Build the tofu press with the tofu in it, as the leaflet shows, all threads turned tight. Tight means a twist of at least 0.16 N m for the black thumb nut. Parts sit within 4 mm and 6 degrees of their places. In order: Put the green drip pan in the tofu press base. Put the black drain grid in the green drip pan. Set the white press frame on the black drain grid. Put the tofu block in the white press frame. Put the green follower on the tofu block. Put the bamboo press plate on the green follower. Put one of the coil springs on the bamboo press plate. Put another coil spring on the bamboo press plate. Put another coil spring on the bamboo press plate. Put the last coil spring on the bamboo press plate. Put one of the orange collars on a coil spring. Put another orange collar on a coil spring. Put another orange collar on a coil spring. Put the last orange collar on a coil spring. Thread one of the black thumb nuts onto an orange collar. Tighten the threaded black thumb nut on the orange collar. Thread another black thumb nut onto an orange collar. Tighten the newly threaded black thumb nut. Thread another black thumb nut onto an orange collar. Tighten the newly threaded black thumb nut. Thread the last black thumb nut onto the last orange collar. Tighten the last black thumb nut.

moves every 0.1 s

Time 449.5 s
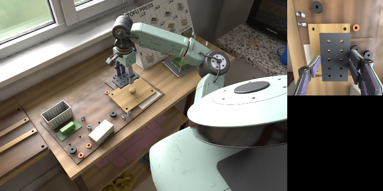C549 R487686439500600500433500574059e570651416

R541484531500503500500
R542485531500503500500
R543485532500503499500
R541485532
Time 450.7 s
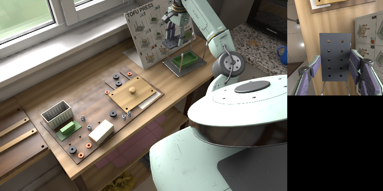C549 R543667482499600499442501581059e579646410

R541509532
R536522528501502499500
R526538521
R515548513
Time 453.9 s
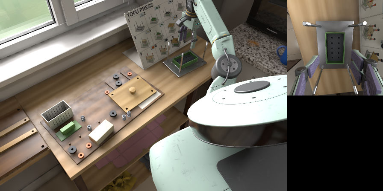C549 R557678493500600500445500583067e580653413

R472464483
R463475477500499500500
R457484473
R456494472499499500500
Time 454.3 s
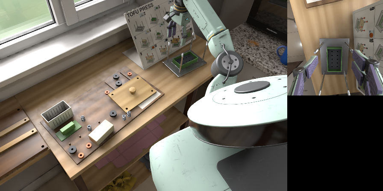C549 R541668483500600501444499583073e578646410

R455500472499498500500
R455505473499498500500
R455507472499498501500
R454508472499497501500
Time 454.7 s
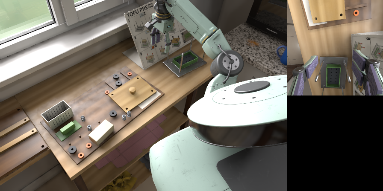C549 R521670470501600500441500581072e578645410

R454509472
R454509472500498501500
R454509471500498501500
R454508472499498500500
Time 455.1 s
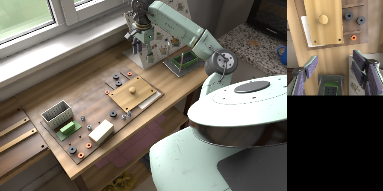C549 R503673459500600501439500579073e573645412

R456508473499498500500
R456508473500498501500
R456508473500498501500
R456508472499497501500
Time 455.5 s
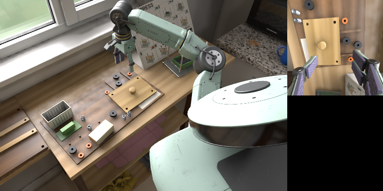C549 R481677445500600500436500577072e563645414

R455508472e471496503
R455508472500498500500
R455508472500498500500
R456508473500498501500e465508506
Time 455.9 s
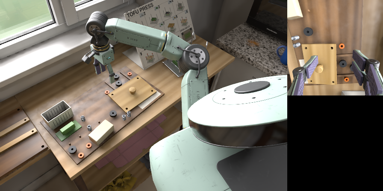C549 R462681432501600500434501575072e548643415

R456508473500498501500e463514507
R455508472500497501500
R456508473
R455508472500498500500
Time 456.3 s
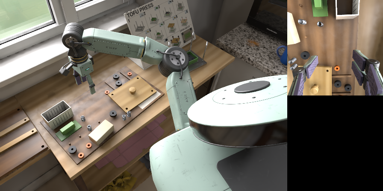C549 R442684420501600500431501573073e531647416

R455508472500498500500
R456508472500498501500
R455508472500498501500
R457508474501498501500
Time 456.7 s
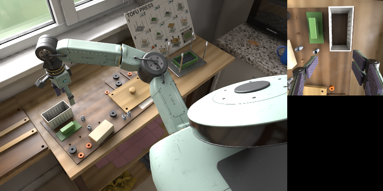C549 R425688409501600499429501571073e512649410

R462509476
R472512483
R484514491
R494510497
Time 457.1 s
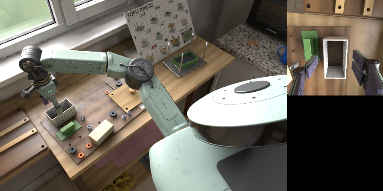C549 R412693400501600500429500570073e500652405

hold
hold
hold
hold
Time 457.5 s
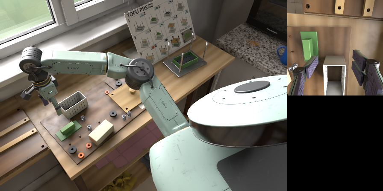C549 R412694400500600500429500570073e500652405

hold
hold
R505499505
R511498511
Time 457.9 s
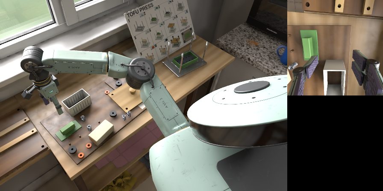C549 R413693402500600500429500570073e501652406

R520496519
R526494525
R529494528
R529496527499501500500
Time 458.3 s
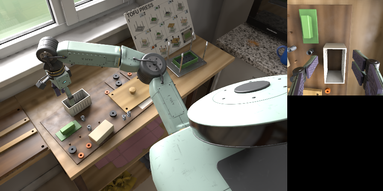C549 R425691413500600500429500570072e511651411

R522503521
R513509513
R505508505
hold
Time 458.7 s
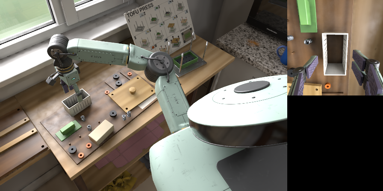C549 R429694418500600500429500571073e518652415

hold
hold
R500505500
R500510500
R500515500
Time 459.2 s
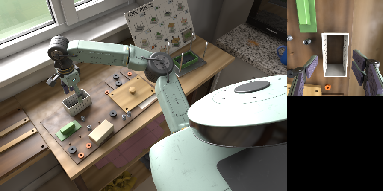C549 R430696418500600500429500571072e518653415

R500518500
R500515501
R500510501
R500505500
